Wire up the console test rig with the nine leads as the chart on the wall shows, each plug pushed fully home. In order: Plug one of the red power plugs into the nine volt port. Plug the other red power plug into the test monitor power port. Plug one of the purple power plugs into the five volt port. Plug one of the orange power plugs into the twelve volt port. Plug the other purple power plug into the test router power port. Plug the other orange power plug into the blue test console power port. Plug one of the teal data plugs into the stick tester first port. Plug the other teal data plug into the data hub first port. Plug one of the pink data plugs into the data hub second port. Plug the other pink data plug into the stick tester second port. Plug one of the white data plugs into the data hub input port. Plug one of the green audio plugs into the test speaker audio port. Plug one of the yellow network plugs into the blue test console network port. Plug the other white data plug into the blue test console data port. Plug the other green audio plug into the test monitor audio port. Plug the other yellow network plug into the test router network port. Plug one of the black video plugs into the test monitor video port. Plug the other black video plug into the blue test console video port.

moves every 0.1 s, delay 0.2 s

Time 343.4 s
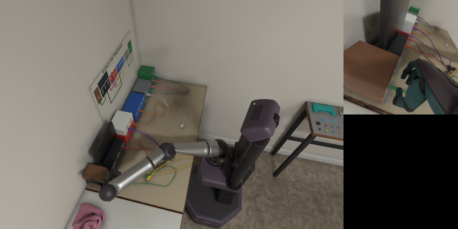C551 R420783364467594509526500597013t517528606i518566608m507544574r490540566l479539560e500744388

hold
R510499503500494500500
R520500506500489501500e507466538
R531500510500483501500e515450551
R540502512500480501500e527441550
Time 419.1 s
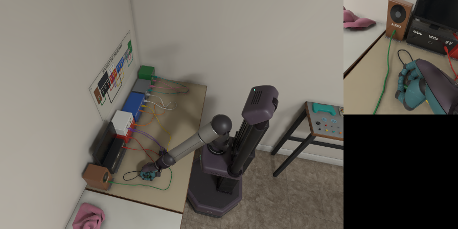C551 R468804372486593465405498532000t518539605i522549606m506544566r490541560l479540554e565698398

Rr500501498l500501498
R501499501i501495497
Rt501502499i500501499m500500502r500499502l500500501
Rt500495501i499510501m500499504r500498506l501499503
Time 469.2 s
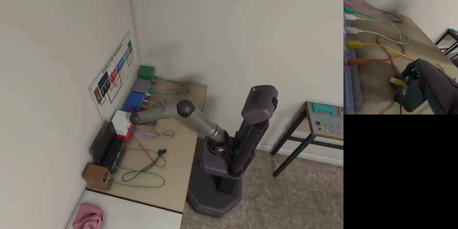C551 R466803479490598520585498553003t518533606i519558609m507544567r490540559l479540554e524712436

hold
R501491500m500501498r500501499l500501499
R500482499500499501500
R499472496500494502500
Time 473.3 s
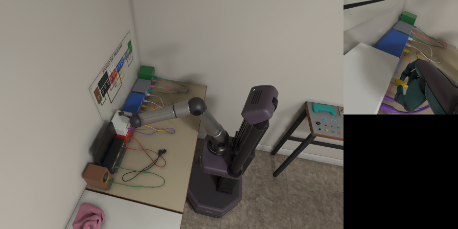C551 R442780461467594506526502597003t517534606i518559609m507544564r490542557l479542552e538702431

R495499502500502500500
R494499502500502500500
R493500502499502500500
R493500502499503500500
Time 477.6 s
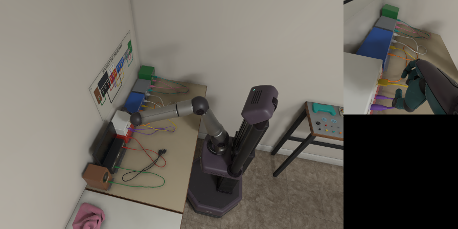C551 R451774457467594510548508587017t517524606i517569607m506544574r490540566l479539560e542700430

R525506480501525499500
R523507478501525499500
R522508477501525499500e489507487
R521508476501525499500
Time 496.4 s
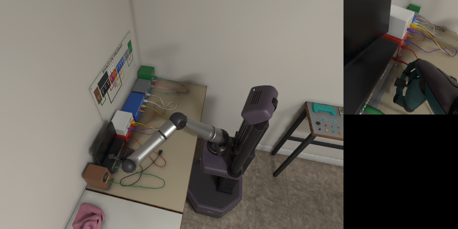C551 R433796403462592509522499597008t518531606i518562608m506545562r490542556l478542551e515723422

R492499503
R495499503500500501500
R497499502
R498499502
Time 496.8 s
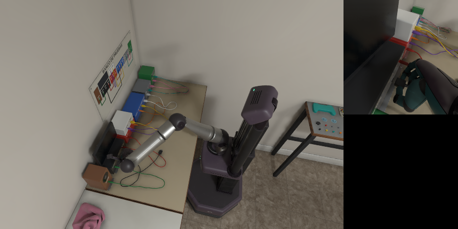C551 R428796404459591510520498598008t518531606i518562608m506545562r490542556l478542551e513724422

hold
hold
hold
hold
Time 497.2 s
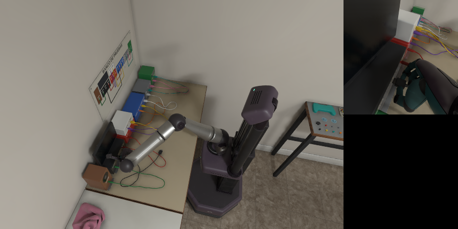C551 R427796404459591510520498598008t517531606i518562608m506545562r490542556l478542551e513725422

Rt501509496i503487493m500500501l500500501
Rt502518490i505479486m500499502r500500501l501499501
R500499501500501500500t504528482i507472477
R499499501t504529481i506471476m500499500
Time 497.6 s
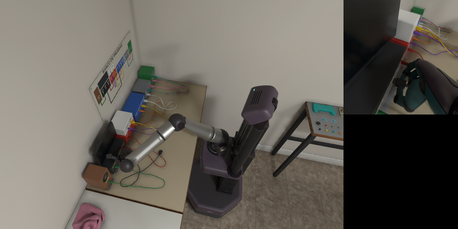C551 R427796404459591510520498598008t517531606i518562608m506545563r490542556l478542551e513725422

R498499502i507470476m500500499r500501499l500501499
R498499502500502500500t505529480m500501499
R497498502
R496499502500503500500
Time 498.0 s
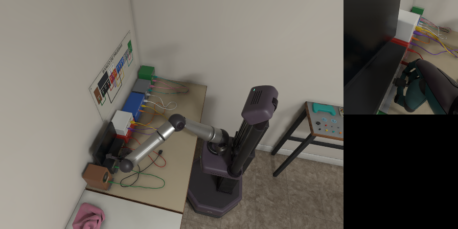C551 R427796404459591510521498598007t516532606i518563608m506544563r490543556l478542551e513725422

R495498502
R495499503500503500500
R494498503
R494499503500502501500
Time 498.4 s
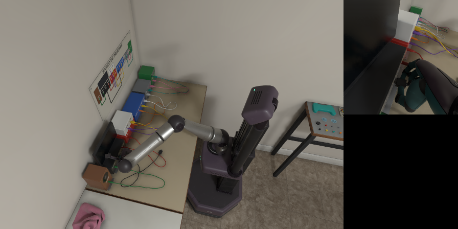C551 R426796405460591512523498597007t515533606i518564608m506545563r490543556l478542551e512726421

R493498503500502501500t507527482i507468475
R493498503500503501500
R494498503
R494498504500502500500
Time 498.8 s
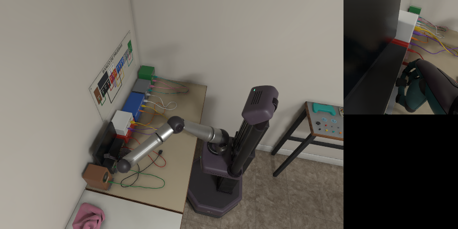C551 R425796405460591513526498597007t514533606i518564608m506545563r490543556l478542551e511728420

R494498504
hold
Rt508528481i507469477
hold
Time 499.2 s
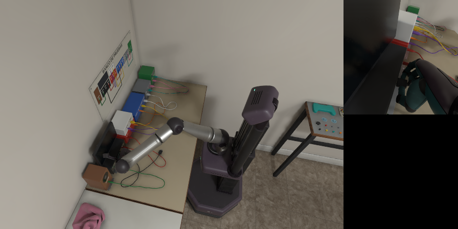C551 R425796405460591514528498596007t513533606i518564608m506545563r490543556l478542551e510729419

hold
R499499502500495501500
R502499501500491501500t507522487i506474484
R503499501t503508496i502490496
Rt499499500i500501500
Rt499497499i500504500
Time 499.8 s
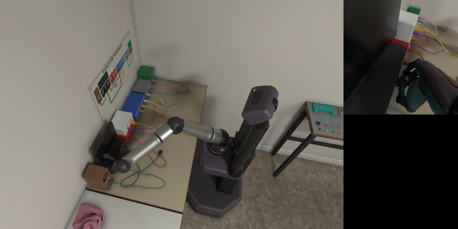C551 R425795405459590513525498597007t513533606i518564608m506545563r490543556l478542551e511728420

Rt498495501i499506500
R502499501500499499500t501493500i499506499m500499505r500498504l501498502
Rt503495500i500502499m500500506r500499503l500499503
Rt504498500m500500506r500498507l500498506
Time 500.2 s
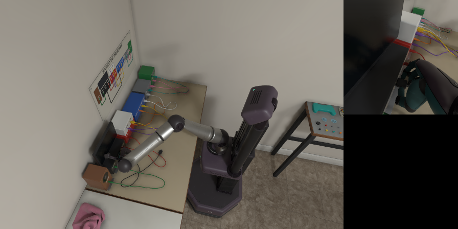C551 R425796405459590511521498598012t513529606i517567609m506545563r490543556l478542551e512726421

R503497500i500499500m500500505l500499504
R512490500m500499505r500500504
R525481501t501500500r500500502l500500502
R543479504r500500502
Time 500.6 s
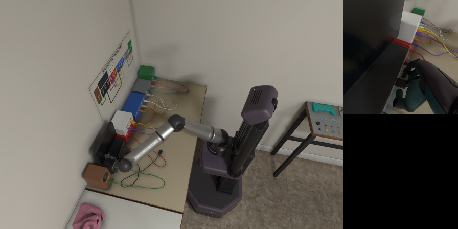C551 R425795405459591511520497598017t516525606i517569608m506545570r490540563l478540556e512726421

R557482507
R567488509l501500501
R570492511500501500500
R561496510500506500500r500500501
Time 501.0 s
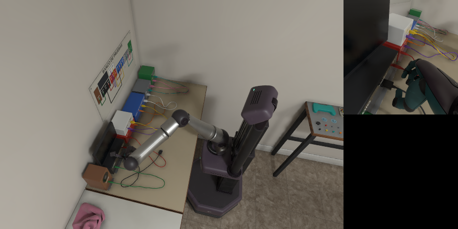C551 R436790405459591510519498598017t517525606i517569608m506544574r490540565l478540558e519717425

R547498507499512499500l500500501
R532499505499519499500
R522499502499523499500
R517499502499525499500
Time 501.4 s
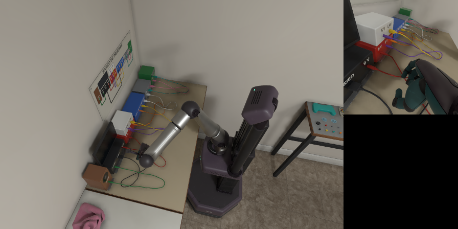C551 R456788409459590512524498597017t517525606i517569608m506544574r490540566l479540559e531707429

R516499502499526499500
R515499502499526499500
R515499502500526499500
R515499502500525499500
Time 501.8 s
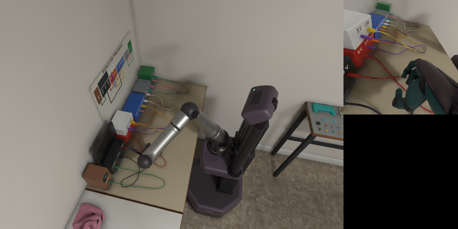C551 R462788410464591521548499588017t517525606i517569608m506544574r490540566l479540560e529708428

R515500502499525499500
R515499502499525500500
R515500502499526500500
R514500502499526500500
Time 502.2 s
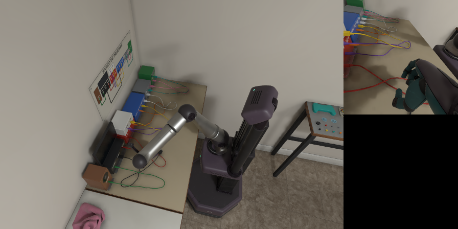C551 R467788410472591530571499570017t517525606i517569608m506544574r490540566l479540560e526711426

R514500502499526500500
R514500502499525500500
R515501503499525500500
R515502503499525500500e498501503
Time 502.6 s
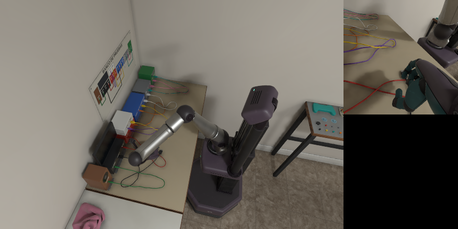C551 R471788411480591535586499550017t517525606i517569608m506544574r490540566l479540560e524712427

R514502503499526500500e499500504
R514503502499526500500
R514504502499526500500
R513506502499525500500e497503517
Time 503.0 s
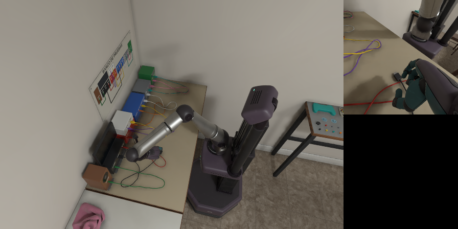C551 R477789412492592539598500521017t517525606i517569608m506544574r490540566l479540560e523713428

R512506503499525500500e493508530
R511508502498525500500e490514541
R510509503499525501500e490517546
R510513502499523501500e491517542
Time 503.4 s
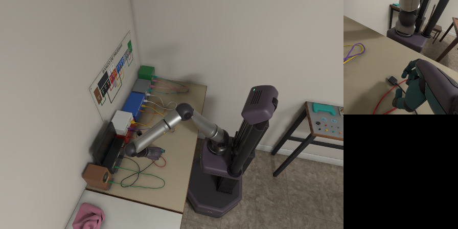C551 R481791412503592539600500492017t517525606i517569608m506544574r490540566l479540560e522713432

R509515502499519501500e493515534
R506512501499512500500e495511522
hold
R502502500
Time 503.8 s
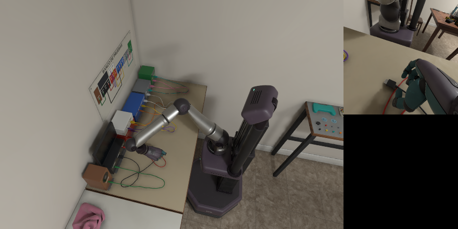C551 R484795413512592536594501467017t517525606i517569608m506544574r490540566l479540560e519718446

hold
hold
hold
hold
R504506509499500500500
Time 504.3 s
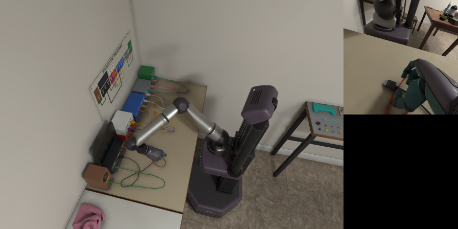C551 R485796413514593535593500462017t517525606i517569608m506544574r490540566l479540560e519720448

R508513515499500499500
R508518517
R507518512499500499500
R504513507
hold
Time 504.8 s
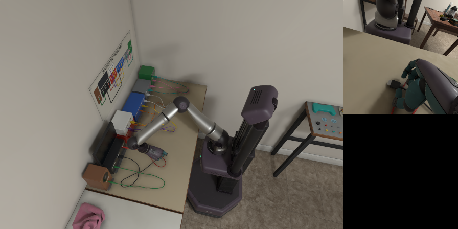C551 R487800416515593534593499462017t517525606i517569608m506544574r490540566l479540560e519720451

hold
Rt501505500i501495500
hold
Ri500495500
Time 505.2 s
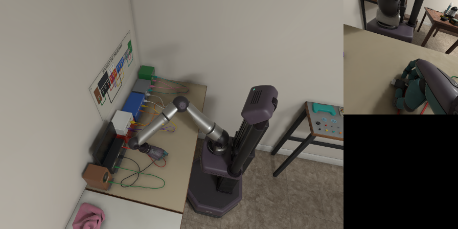C551 R487803417515593534593499462017t517525606i517569608m506544574r490540566l479540560e519721452

Rt500502500i500495500
Ri501495500
Rt499498499i500499499
Rt500502498i501497498m500500498r500500498l500500498
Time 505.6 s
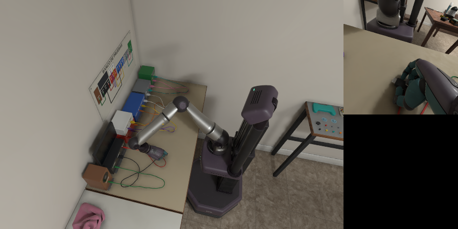C551 R487803417515593534593499462009t518529607i518564608m506544574r490540566l479540560e519721452

Rt501506497i501495496m500500497r500500497
Rm500500497l501500497
Rt500507498i501492497m500500497r500500497
Rm500500497r500500497l501501498
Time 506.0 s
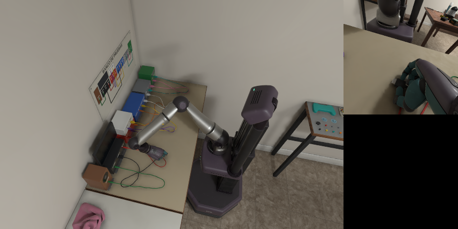C551 R487803417515593534593499462008t518530606i518562607m506544572r490540565l479540558e519721452

Rm500500497l500500498
Rm500500497r500500497l500500498
hold
Rm500500497r499500497l500501498
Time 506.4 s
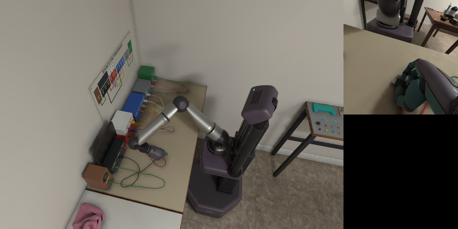C551 R487803417515593534593499462008t518530606i518562608m506544568r491540561l479540555e519721452

R502500503
R505500508
R508500513m500501498r500501498l500501498
R509500516
R508500515t500503498i501496498m500500499r500501500l500500499
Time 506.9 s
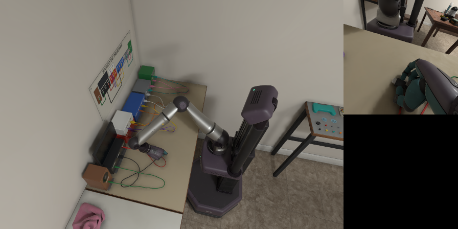C551 R488803418515593534593499462008t518530606i518562608m506544564r490540558l478541553e519721452

Rt501500500i500499500m500499501r500499501l500499501
Rt500498500i500502500
R502499502t499495501i499504500
Rt499494501i499506499m500500503r500500502l501500502
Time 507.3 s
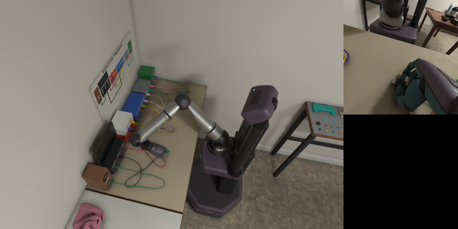C551 R490803422515593534593499462008t518531606i518563608m506544563r490541557l478541552e522719455

Rt499496500m500500506r500500502l501498503
Rt500499499i500502500m500500506r500501504l501499505
Rm500500506r500499504
Rm500500504l500500503
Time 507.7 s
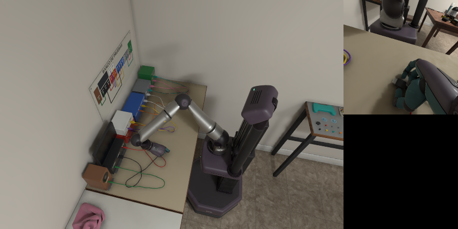C551 R490803423515593534593499462016t517525607i517568608m506544566r490540559l478540553e522719455

Rm500500503r500500502
Rr500500502l500500502
hold
Rr500500502
Rr500501501
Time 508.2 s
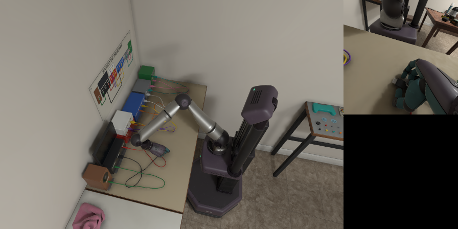C551 R490803423515593534593499462016t517525606i517569608m506544574r490540565l478539559e522719455

R501500500500501500500
R501502499500506499500
R500503498500511499500e497507509
R500503499500511499500
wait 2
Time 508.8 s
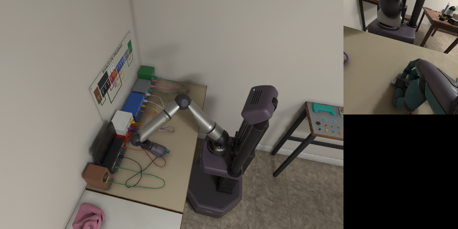C551 R490804422518593533591498458016t517525606i517569608m506544574r490540566l479539560e522719455

hold
hold
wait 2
R502500501
Rt500501501
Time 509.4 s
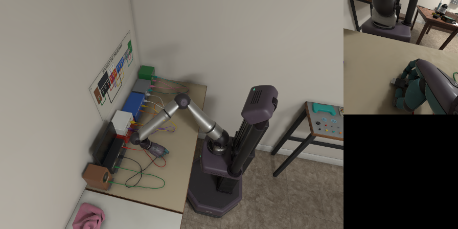C551 R490804422520593532588498452016t517525606i517569608m506544574r490540566l479539560e521721457

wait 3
Rt500505500i500495500
hold
Ri500495500
Ri501495500
Rt500502500i501495500
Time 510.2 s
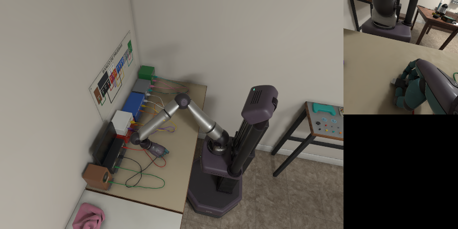C551 R490804422520593532588498452011t517528607i517565608m506544574r490540566l479539560e521720457

Rt500499499i500498499
Rt500502498i500497497m500500498r500500498l500500498
Rt500505497i501495496m500500497r500500497l501500497
R501500500t500503499i500498499m500500497r500500497
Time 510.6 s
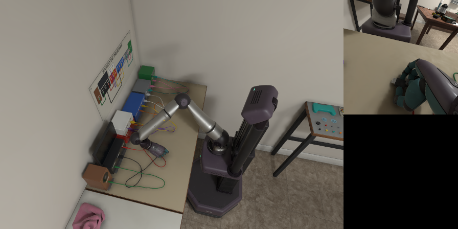C551 R490804422520593532588498452009t518529607i518562609m506544574r490540566l479539560e521720457

Ri501496499m500500497r500500497l501501497
Rm500500497r500500497
Rm500500497r500500497l500500498
Rm500500497r500501498l500500498
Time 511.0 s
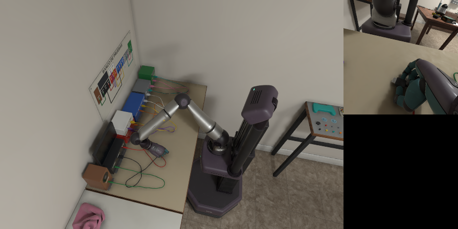C551 R490804422520593532588498452008t518530606i518563608m507544570r490540562l479540556e521720457

hold
R501498501
R501491502m500501499r499501499l500501499
R500482505500499500500e505497505
R499474512500494501500e508494505
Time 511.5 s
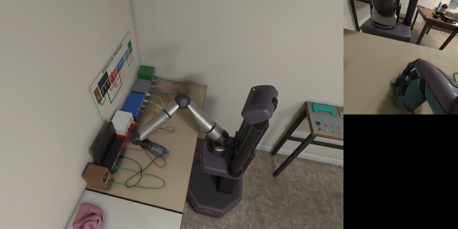C551 R490804422520593532588498452008t518530606i518562608m507544566r490541559l479540553e521720457

R498471520500487501500
R498471526500481501500
R497473530501478500500
R497476532501476500500t500502499i500495498
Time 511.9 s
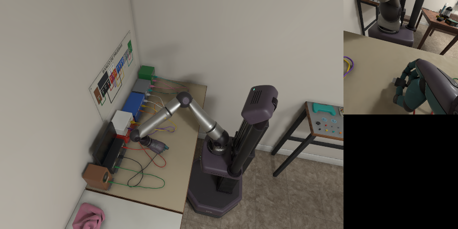C551 R489797426517593533591498459008t518530606i518562608m507545565r490542558l478541553e524719459

R496478534501475500500t500503499m500500499r500501499l500500499
R497479535500475500500t500504498i501494497m500500498r500501498
R497481536501475500500i501493497
R498483537501475500500t500505497i501492496l500501499
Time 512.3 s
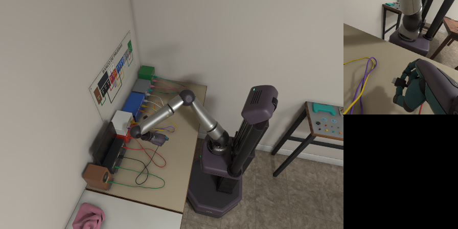C551 R488789436507593537599499485008t518530606i518562608m507545565r490542558l478541552e528715459

R498486538501474500500t500506497i502491496m500500499e522483499
R498488539500475500500r500501499e525480495
R498490539500475501500
R499493540500475501500
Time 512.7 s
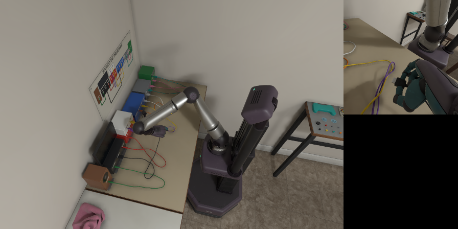C551 R486784448496593537599499513008t518530606i518562608m507545563r490543557l478542551e533711461

R500496540500474500500
R499499541500474500500
R497501540501475500500
R493504539501475501500t500505498i501493497
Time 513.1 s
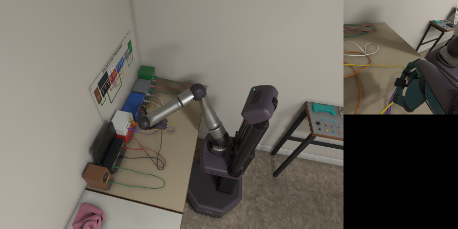C551 R485782461486593534592499540008t518530606i519562608m507545563r490543556l478542551e542705461

R488507536500475501500t500506497i501492496
R482509532500475501500
R477512528500475500500
R473515522500475500500
